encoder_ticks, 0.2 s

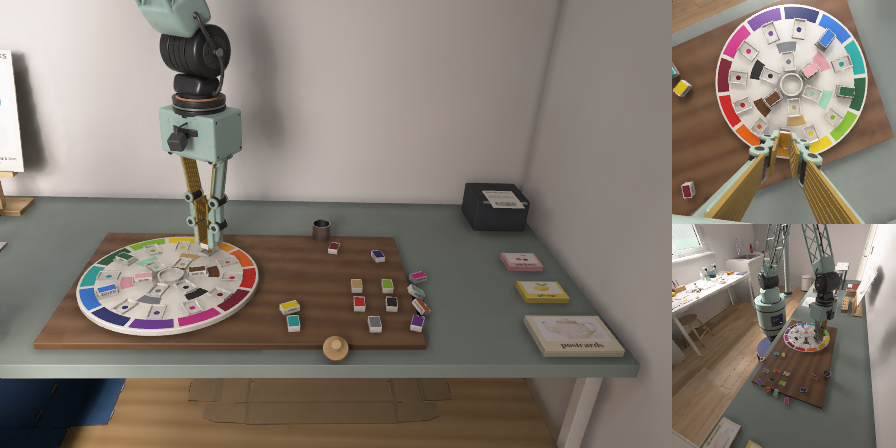R joints -4 32 118 0 30 -6, 683 46 66, 0 0 -100, -17 98 0, 18. Torso joints 51. Base. Camera 68 -699 566, 72 53 -45, 61 -79 5
2001,2407,3394,2043,2389,1985,18,51,0,0,2048

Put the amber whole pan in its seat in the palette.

2001,2409,3395,2043,2387,1986,13,51,0,0,2048
